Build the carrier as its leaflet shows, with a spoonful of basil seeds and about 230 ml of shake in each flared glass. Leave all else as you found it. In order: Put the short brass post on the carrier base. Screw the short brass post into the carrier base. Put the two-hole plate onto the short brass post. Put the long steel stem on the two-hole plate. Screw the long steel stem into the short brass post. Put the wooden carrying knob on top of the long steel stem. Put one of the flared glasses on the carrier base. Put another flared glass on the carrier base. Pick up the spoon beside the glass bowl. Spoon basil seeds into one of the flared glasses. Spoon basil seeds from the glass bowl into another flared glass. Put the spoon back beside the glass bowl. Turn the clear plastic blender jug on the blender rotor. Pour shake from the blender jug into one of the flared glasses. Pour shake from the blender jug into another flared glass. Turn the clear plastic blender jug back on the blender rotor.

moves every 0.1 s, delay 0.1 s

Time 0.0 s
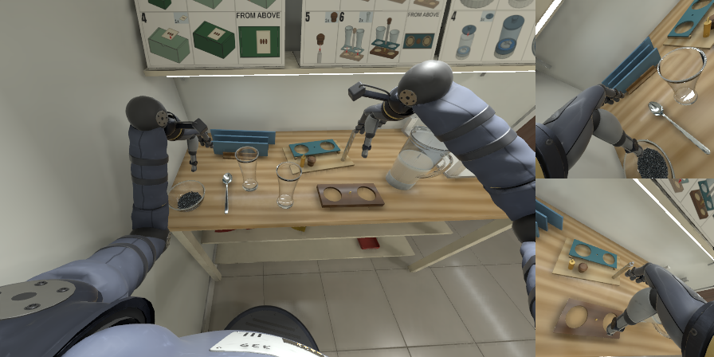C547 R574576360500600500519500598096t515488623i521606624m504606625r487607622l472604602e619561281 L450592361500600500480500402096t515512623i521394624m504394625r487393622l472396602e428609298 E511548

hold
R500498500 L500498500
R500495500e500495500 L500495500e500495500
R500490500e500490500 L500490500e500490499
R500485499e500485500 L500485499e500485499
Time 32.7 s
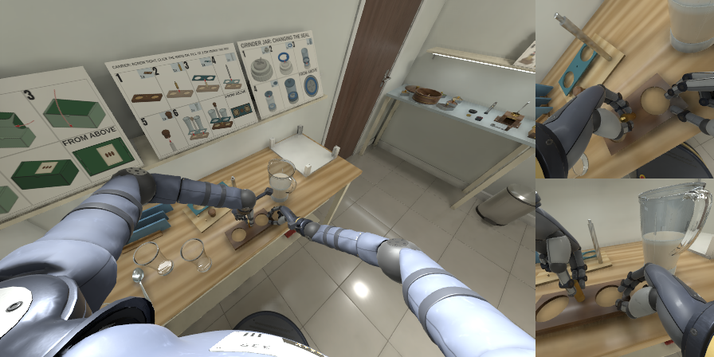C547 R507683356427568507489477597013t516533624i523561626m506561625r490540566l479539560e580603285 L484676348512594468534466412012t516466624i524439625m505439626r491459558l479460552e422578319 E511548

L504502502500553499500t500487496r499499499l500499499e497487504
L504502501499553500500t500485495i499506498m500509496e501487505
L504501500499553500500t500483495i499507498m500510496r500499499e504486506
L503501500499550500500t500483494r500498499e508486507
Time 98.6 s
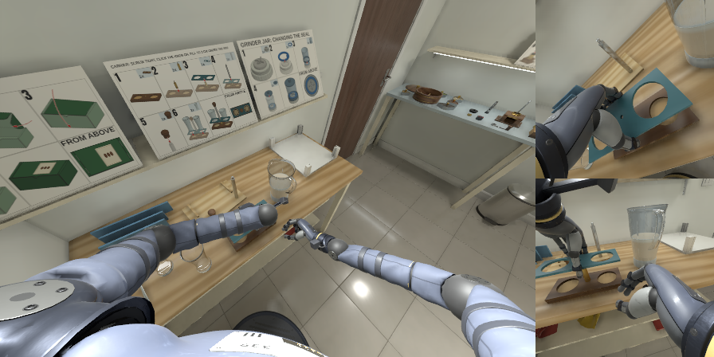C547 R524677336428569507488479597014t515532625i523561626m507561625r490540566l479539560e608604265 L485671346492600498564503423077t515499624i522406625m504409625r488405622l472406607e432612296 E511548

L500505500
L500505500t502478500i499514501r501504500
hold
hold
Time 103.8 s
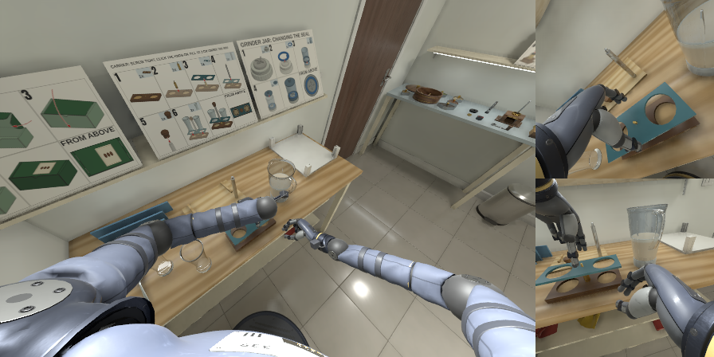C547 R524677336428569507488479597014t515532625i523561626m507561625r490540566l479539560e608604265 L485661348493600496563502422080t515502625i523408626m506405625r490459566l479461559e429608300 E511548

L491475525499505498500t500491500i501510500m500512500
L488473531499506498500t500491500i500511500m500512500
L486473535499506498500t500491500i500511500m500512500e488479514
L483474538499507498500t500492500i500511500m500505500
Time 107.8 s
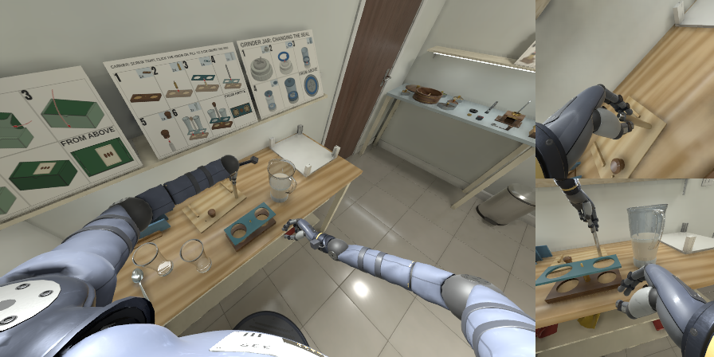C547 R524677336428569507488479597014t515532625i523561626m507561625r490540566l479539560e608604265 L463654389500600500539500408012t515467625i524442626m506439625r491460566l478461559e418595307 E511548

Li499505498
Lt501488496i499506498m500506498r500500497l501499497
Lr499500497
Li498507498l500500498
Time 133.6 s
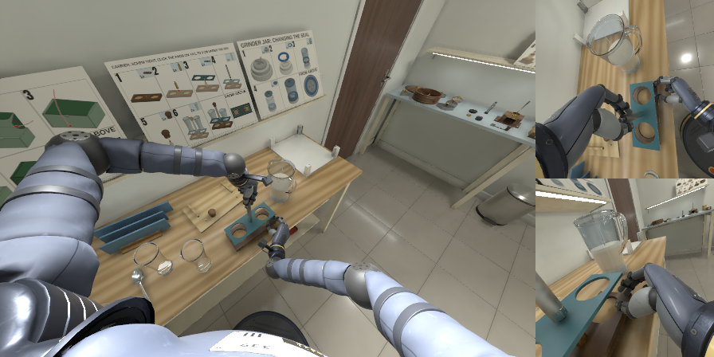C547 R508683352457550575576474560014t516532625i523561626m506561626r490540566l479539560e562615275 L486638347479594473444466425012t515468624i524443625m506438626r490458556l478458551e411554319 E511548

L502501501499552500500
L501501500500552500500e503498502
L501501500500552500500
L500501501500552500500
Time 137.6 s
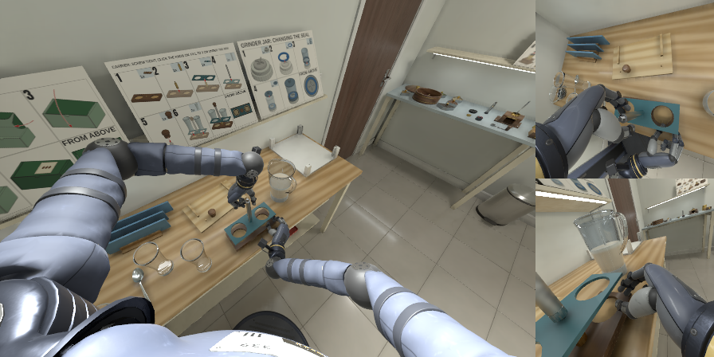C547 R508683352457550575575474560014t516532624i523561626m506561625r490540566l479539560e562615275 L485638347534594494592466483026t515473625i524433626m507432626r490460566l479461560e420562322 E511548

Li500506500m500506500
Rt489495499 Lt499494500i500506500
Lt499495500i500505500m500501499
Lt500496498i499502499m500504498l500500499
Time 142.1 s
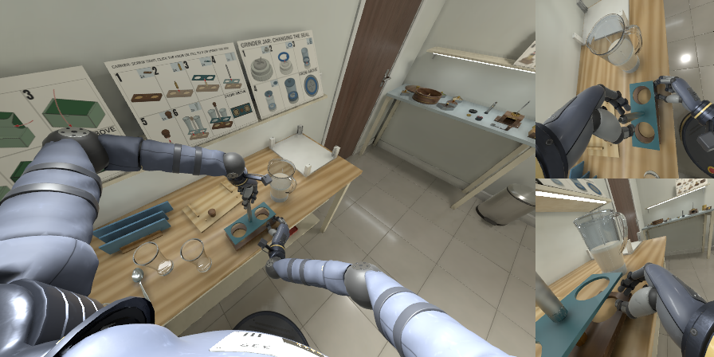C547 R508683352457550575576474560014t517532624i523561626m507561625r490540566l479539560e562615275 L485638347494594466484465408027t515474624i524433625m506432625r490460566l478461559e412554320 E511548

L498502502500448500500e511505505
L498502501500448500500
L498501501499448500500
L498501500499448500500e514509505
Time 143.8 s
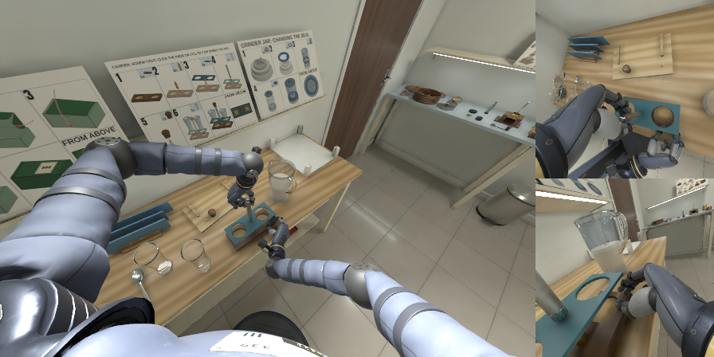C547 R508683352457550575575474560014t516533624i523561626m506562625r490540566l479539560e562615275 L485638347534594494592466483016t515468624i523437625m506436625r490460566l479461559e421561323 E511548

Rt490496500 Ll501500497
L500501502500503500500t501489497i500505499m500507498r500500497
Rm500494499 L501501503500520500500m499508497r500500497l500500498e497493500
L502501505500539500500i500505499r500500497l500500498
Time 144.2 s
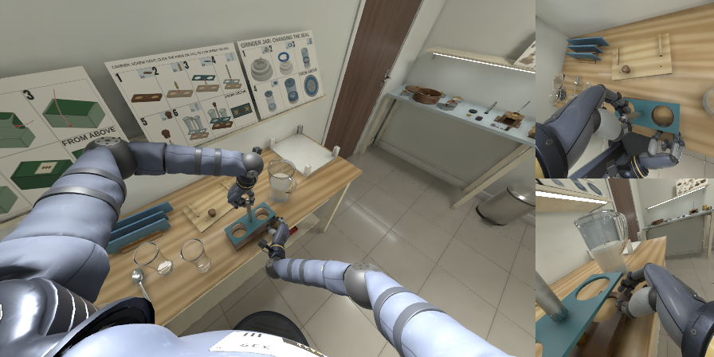C547 R508683352457550575575474560014t516533625i523561626m506562625r490540566l479539560e562615275 L485638347532594490590466472014t516466623i523438625m506437625r490460562l479461556e420560323 E511548

L502501505500549500500t500491497i499504499m500506497r500500497l500500498
L502501504500552499500t499492498m500506498r500500497l500499498e489490496
Rt489496499 L503501504500552499500i499502500l500499498e489489496
Rm498495498 L503501504500552500500r500499498l500499498e490492496
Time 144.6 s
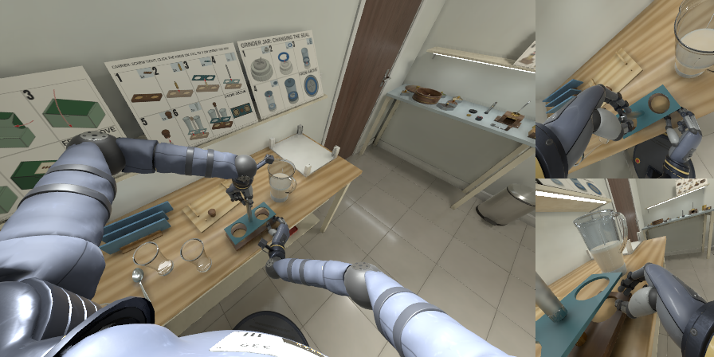C547 R509684352457550575576474560014t517532625i523561626m507561626r490540566l479539560e562615275 L485638347517594470546466418013t516466624i523439625m505437625r491460559l479460553e416556321 E511548

L503501503500552500500e489495495
L503501502500552500500t500491497i500503499r499499499l500499499
Rt489496500 L503501502500552500500i500502499r499499499l500499499e491494496
Rm499495499 L503501502500551500500t500489497i500504499m501507498
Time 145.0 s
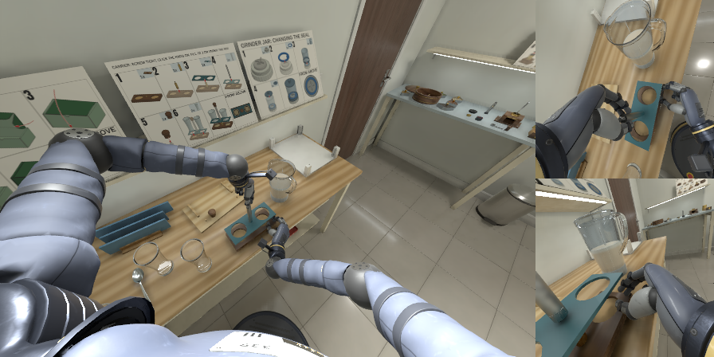C547 R508683352457550575575474560014t516532624i523561626m506562625r490540566l479539560e562615275 L486638347491594467476466409013t515467624i523439625m505437625r490459557l478459552e412554319 E511548

L503501501500551500500t500487496i499504499m501508497r500499499e497493499
Rt489496500 L503501501500552499500t500485495i499505499m500508497r500499499
L503501500500552500500m500509496r500498499
L502501500500552500500t500486495m500508497
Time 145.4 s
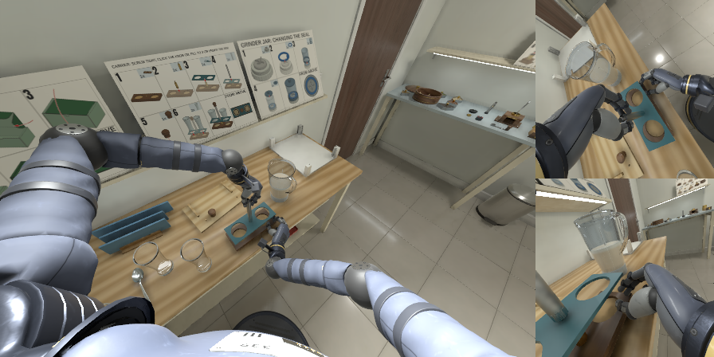C547 R508683352457550575575474560014t516532624i523561626m506562625r490540566l479539560e562615275 L486638347470594483419466452013t515467624i523440625m506438625r490458556l478458551e412552319 E511548

Rt489497500 L502501500499552500500t500484495
L501501500499552500500e508503504
L501502500500552500500
L501501500500550501500t500487496i500504499m500507497
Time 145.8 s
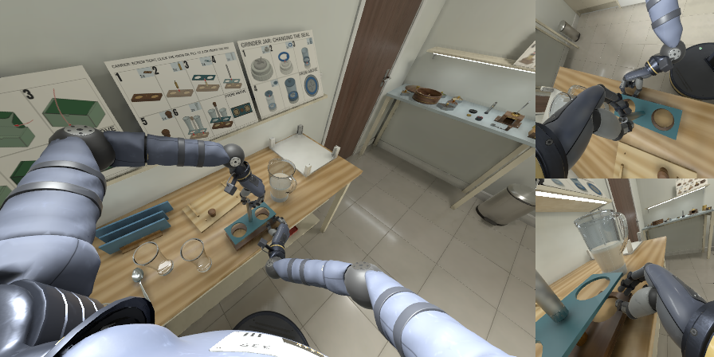C547 R508683352457550575575474560014t516533624i523561626m506562625r490540566l479539560e562615275 L486638347467594509408466521013t516467624i523440625m506438625r490457556l478458551e414553321 E511548

L501501501499533501500t499495499i500501500m500502499
Rt489496500 L501502502499513500500t500501500i500499500m500499500
Rm499494499 L501501502499503500500t499502500i499498500m500497500
Lt499503500i499497500m500496501
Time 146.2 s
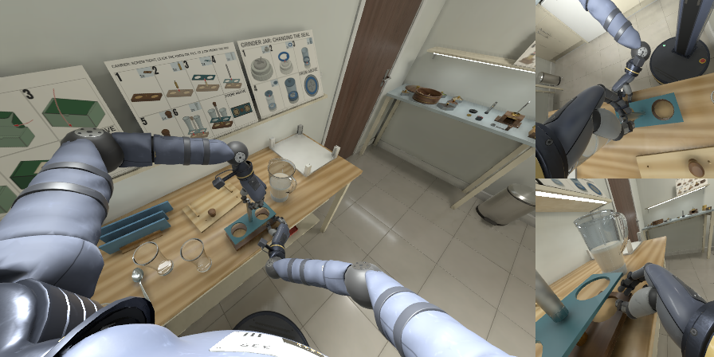C547 R508683352457550575575474560014t516533624i523561626m506562625r490540566l479539560e562615275 L486638347472594518419467548016t517469625i523439625m506437625r490457556l478458551e416555321 E511548

Lt499503500i500496500m500495500
Lt499504500i500495500r500500503l500500502
Rm499494498 Lr500503506l500501504
Li500497500r500502504l501502506
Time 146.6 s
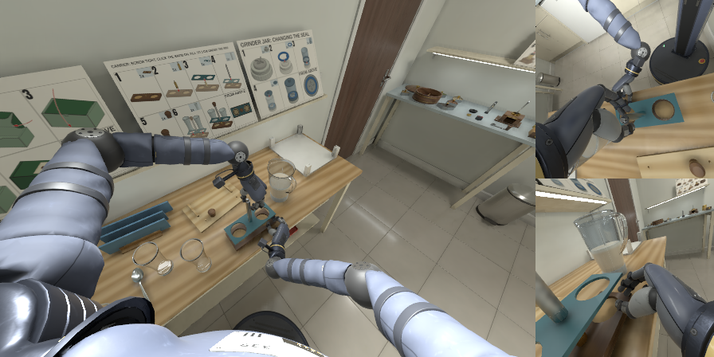C547 R508683352457550575575474560014t516532625i523561626m506561626r490540566l479539560e562615275 L486638347471594517419466548025t516473625i523434625m507433625r490458559l478459553e416555321 E511548

Lr500502505l500501504
L500502502500498500500r500501505l500500503
Rt489496499m499495498 L501502503500481501500l500500502
L501501504500460501500r500500502e493493497
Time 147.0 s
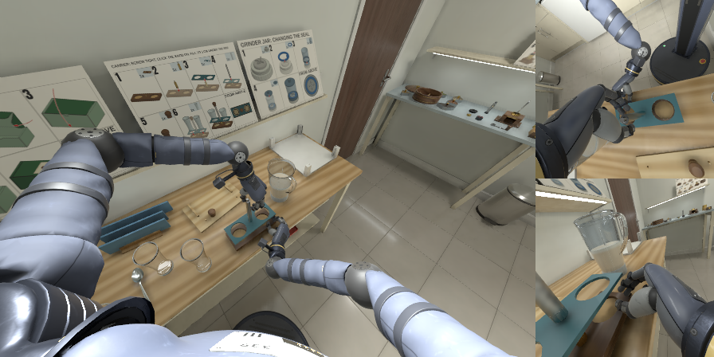C547 R508683352457550575575474560014t516532625i523561626m506561625r490540566l479539560e562615275 L486638347469594514414466538027t515474625i523432625m507432625r490460565l478460558e416555321 E511548

L500500505500450500500r500500501e490489496
L500501505500448499500l500501501e491491496
L500501504499448499500e494495497
L500501504499448499500e496495498
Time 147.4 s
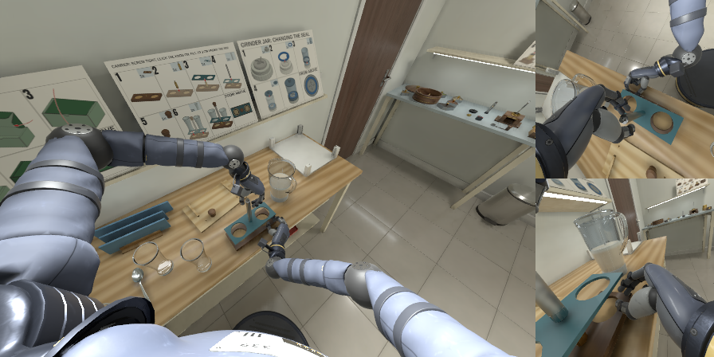C547 R508683352457550575575474560014t516532624i523561626m506562625r490540566l479539560e562615275 L486638347468594489411466469027t515474625i523432625m507432625r490460566l478461559e412552320 E511548

Rt489497500 L499501504500448500500l501500501
L499501504500448500500
L498501504499448500500
L498501503499448500500e504504502
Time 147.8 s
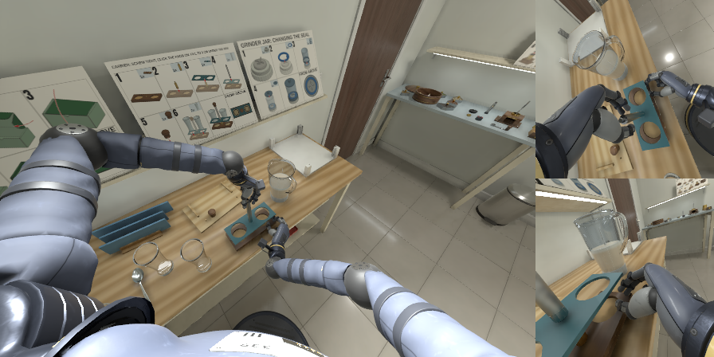C547 R508683352457550575575474560014t516532624i523561626m506562625r490540566l479539560e562615275 L485638347485594469458466416027t515474625i523432625m507432625r490460566l479461560e411553319 E511548

L498501502500448500500
L498502502500448500500e509506504
Rm499494499 L498502502499448500500
L498501502499448500500e514505506
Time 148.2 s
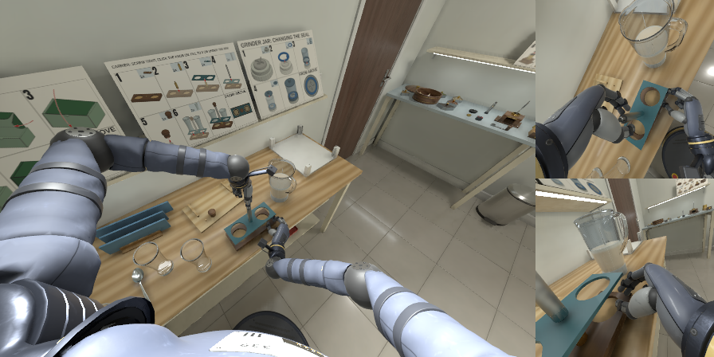C547 R508683352457550575575474560014t516532624i523561626m506562625r490540566l479539560e562615275 L485638347511594468529466411027t515474625i523432625m507432625r490460566l479461560e414555321 E511548

L498501501499448500500
L499501501500448501500
L499502499499448501500e512511504
L499502499499450500500
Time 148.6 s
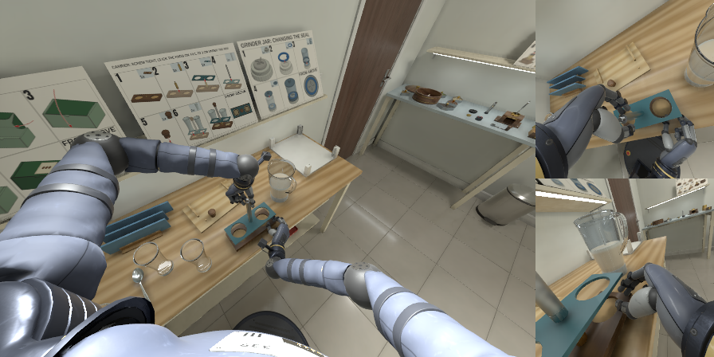C547 R508683352457550575575474560014t516532624i523561626m506561625r490540566l479539560e562615275 L485638347532594487587466465027t515474625i523432625m507432625r490460566l479461560e419559322 E511548

L500501501500468500500
L500501502500488500500
hold
hold
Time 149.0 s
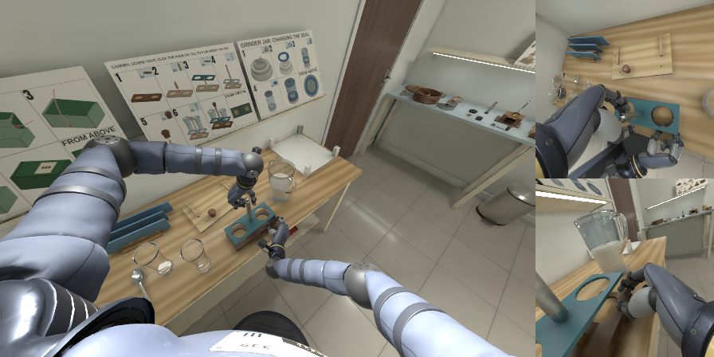C547 R508683352457550575575474560014t516532624i523561626m506561625r490540566l479539560e562615275 L485638347534594494592466483027t515474625i523432625m507432625r490460566l479461560e421560323 E511548

Lt500496500i501502500m500503500
Lt500495500i501511500m500510500
Lt500495500m500505500
Lt499495500i500505500m500505500
Lt499495500i499500500m500499499
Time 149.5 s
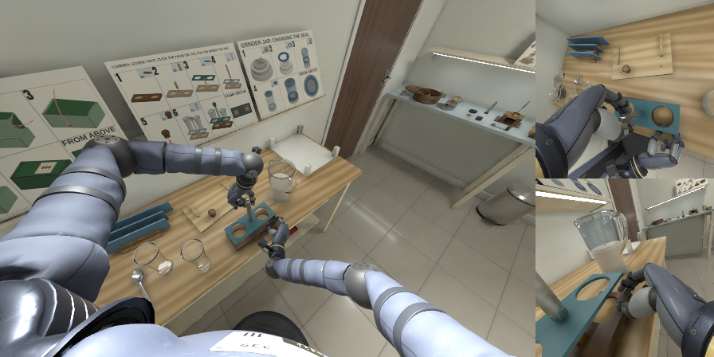C547 R508683352457550575575474560014t516532624i523561626m506561625r490540566l479539560e562615275 L485638347534594494592466483015t516469625i525440626m507437626r490460566l479461560e421560323 E511548

Lt500498499i499502499m500502499
Lt501493498i499506499m499506498r500500499l500500499
Lt501490496i499509497m499509497r500500497l500500497
Rt489498500 L501501502500502500500t501488496l501500497
L502501503500519500500t501487495i498508497m500509496r500500497e498494500
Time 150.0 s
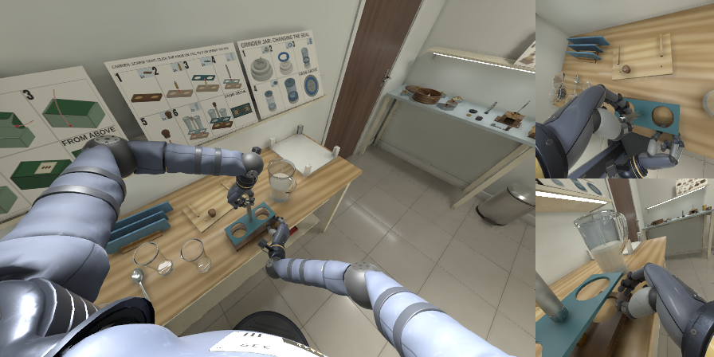C547 R508683352457550575575474560014t516532624i523561626m506561625r490540566l479539560e562615275 L485638347533594494592466482013t515468624i524442625m506438626r490460564l479461557e421560323 E511548

L503501504499540500500t501486496r500500497l501499498
L503501504499550500500t501485495i498508497m500510496l500500498e489489497
Rm499494498 L503501504500552499500r500500497l500500498e488489496
Rt489497500 L503501503500553499500r500500497l500500498e487492495
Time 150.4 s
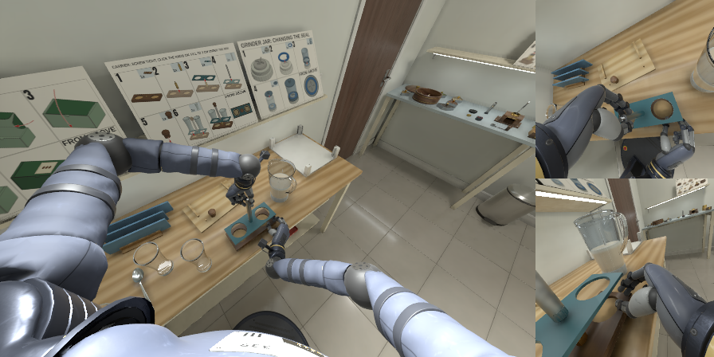C547 R508683352457550575575474560014t516533625i523561626m506562626r490540566l479539560e562615275 L485638347524594476568466436012t515467624i524442625m506438626r490460561l479460555e418556322 E511548

L504501503500553500500t501487496i498506498m500508497l500499498
L504501502500552500500t501489497r500499497l500499498e488493495
Rt489496499 L503501502500552499500t501490497i499505499m500507497l500499498e491491496
L503501502500552499500l500499498
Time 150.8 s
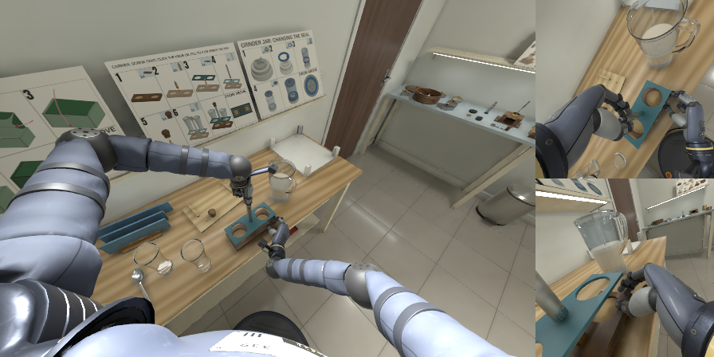C547 R508683352457550575575474560013t516533625i523561626m506561625r490540566l479539560e562615275 L486638347500594466503466406012t515468624i523442625m506438626r490460558l479459553e413553320 E511548

L503501501500551500500t501489496i499506498r499499499
Rt489496499 L503501501500551500500t501487496i499506498m500508497l500499499
L502500500500552500500t501485495i498507497r500498499e499494500
L502500500500552500500t501484495m500508497
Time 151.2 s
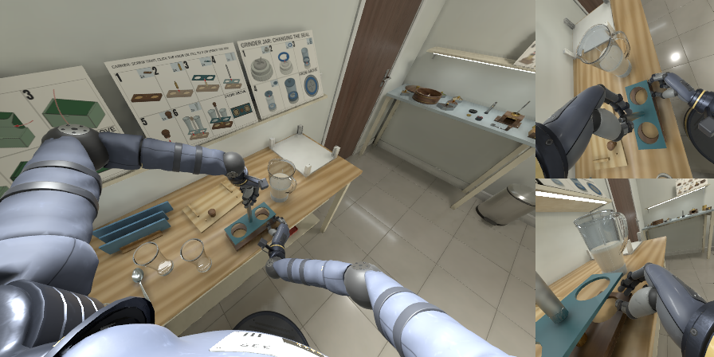C547 R508683352457550575575474560014t516532624i523561626m506561625r490540566l479539560e562615275 L486638347477594475437466431012t515468624i524443625m506439625r490459556l478458551e412551319 E511548

L502501500500552500500m500509496
Rm500495499 L501501500499552500500
L500500500500552500500
L500500500500552500500e509506504
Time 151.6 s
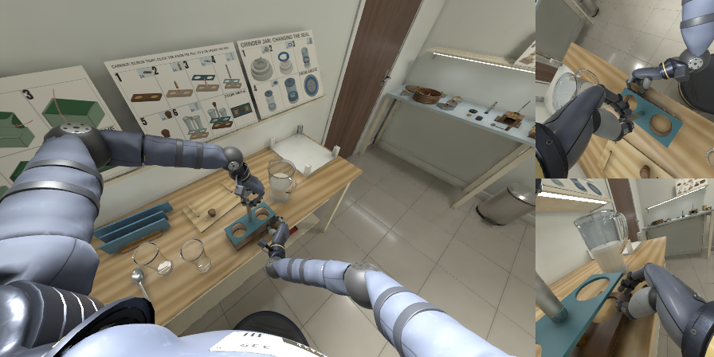C547 R508683352457550575576474560014t516532624i523561626m507561625r490540566l479539560e562615275 L486638347466594498406466495012t516468624i523442625m506439625r490457556l478458551e414553320 E511548

Rt488496500 L500501500500550501500t500487496i499506498m500506497
L500501501500533501500t500495499i500502499m500502499
Rm498496499 L500500502499513500500t499501500i500499500m500499500
L501501503499503500500t499502500i500498500m500497500
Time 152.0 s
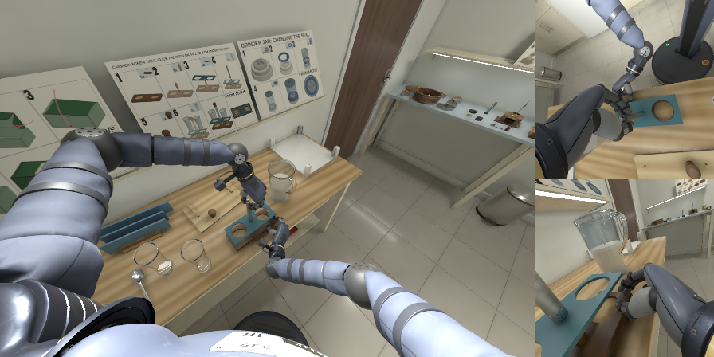C547 R508684352457550575576474560014t517533624i523561626m507561625r490540566l479539560e562615275 L486639347471594518418466547013t517468624i524441625m506440625r490457556l478458551e416555321 E511548

Rt488496500 L501501503t499503500i499497500m500496500
Lt499504500i500496500m500495500
Lt499505500i500493500m500495500r500502503l500501501
Lt499503500r500502506l501502505
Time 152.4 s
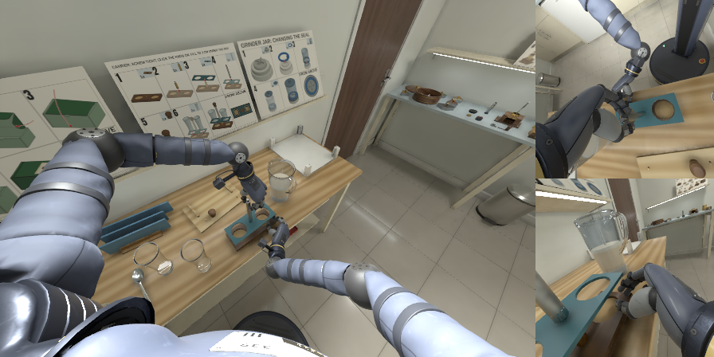C547 R508683352457550575575474560014t516533624i523561626m506561625r490540566l479539560e561615275 L486638347471594517419466548023t516473624i524436625m506434625r490458556l478458551e416555322 E511548

L499501502t499501500r500501505l500502504
Lr500500503l501502506
L500501502500498501500m501500500r500500502
Rt489495500 L501501503500480501500l501501504e497495499
